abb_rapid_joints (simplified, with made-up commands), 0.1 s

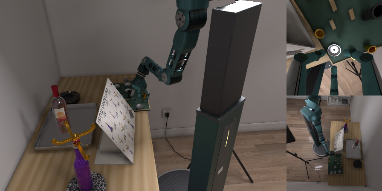R joints 16 14 77 40 -99 82, 451 -38 72, 0 0 -100, -8 -100 0, 56, tips 0 -36 152, 32 18 152, -32 18 153. Torso joints 759. Base. Camera -511 856 901, 61 -59 -52, -70 -71 -2
MoveAbsJ [16.5,14.3,77.2,39.5,-98.6,82.0], v10, fine, tool0;
g_MoveTo 56.0;
Set_thumb [0.0,-35.9,152.3];
Set_index [31.5,18.2,152.4];
Set_middle [-31.7,18.3,152.6];
Set_torso [758.9];
Set_base [0.0,0.0,0.0];

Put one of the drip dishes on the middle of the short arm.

MoveAbsJ [16.4,14.3,76.6,39.4,-98.1,81.6], v30, fine, tool0;
Set_thumb [0.0,-36.0,152.2];
Set_index [31.9,17.8,152.4];
Set_middle [-31.8,18.3,152.6];
